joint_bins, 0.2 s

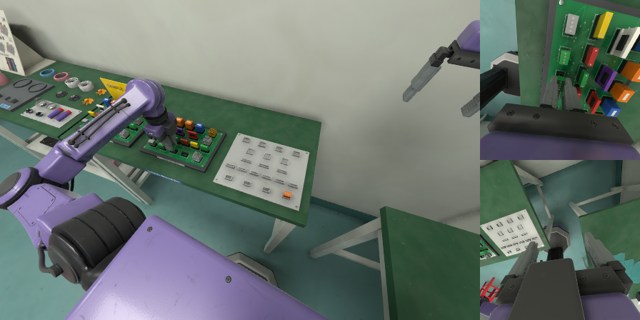R joints 131 23 67 58 -6 -134 81, 570 -187 320, 0 0 -100, 0 -100 0, 94. L joints 150 109 40 121 -51 -133 -15, 367 449 49, 0 0 -100, 99 12 0, 14. Torso joints 641. Camera 114 33 541, 51 27 -82, 46 -89 0

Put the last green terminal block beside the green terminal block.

128 128 128 128 128 128 128 255 129 131 123 128 121 132 124 0 128
